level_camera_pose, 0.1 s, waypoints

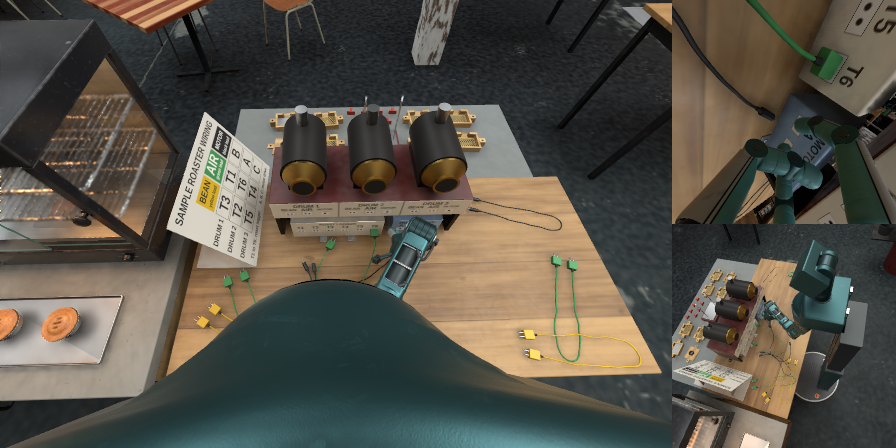R 212 797 404, 11 75 66, 12 -67 74, 34, tips 0 29 107, 20 12 153, -20 12 152. Base. Head -3 60. Camera 852, 0 87 50, 100 0 0
R553699351511575566512433574034t500500500i500500500m500500500 B500500500 E500500

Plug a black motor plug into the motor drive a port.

R553699350517574565519433572034 E503500
